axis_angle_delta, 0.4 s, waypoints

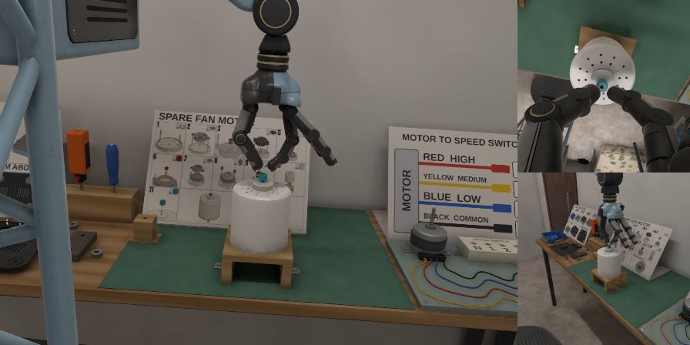R 565 -235 1029, -1 0 -100, 23 -97 0, 8, tips 0 -17 176, 30 124 157, 0 15 178, -30 124 157. Base. Camera -286 -278 1285, 95 6 -32, 9 -99 6

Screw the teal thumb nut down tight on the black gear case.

position: 0.1 -0.1 -1.3; rotation: 0.00 0.00 1.00 8.4; gripper: 0.0; thumb: 0.0 0.7 -0.2; index: 0.0 -0.3 0.3; middle: 0.0 -1.0 -0.4; ring: 0.0 -0.3 0.3
base: 0.0 0.0 0.0
